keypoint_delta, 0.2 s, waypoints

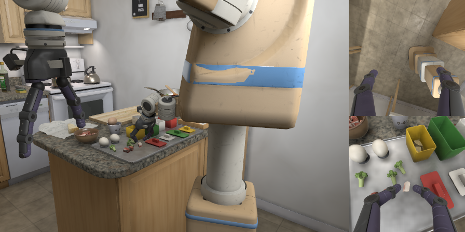R -152 422 1120, -28 84 47, 85 -1 52, 25, tips 0 -21 146, 0 21 146. L -209 155 436, 0 100 0, 23 0 97, 126, tips 0 75 146, 0 -74 147. Base. Camera 1376, 0 27 96, 100 -1 0

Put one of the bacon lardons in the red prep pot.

R500522499507500504493501496t500505500i500495500 L500500500 B500500500
